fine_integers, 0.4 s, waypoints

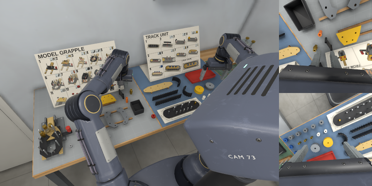R 410 -454 161, 0 0 -100, 34 94 0, 110. L 589 11 99, 16 -8 -98, 43 90 0, 28. Base. Camera -43 204 749, 61 -29 -73, -39 -92 4
41019,-45435,16137,5464,30921,46,11000,58948,1097,9857,6498,28940,-587,2806,0,0,0

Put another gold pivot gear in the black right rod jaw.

41040,-45455,16109,5464,30925,64,11000,59765,-4496,6801,7720,28354,-763,2806,-6,-17,-1
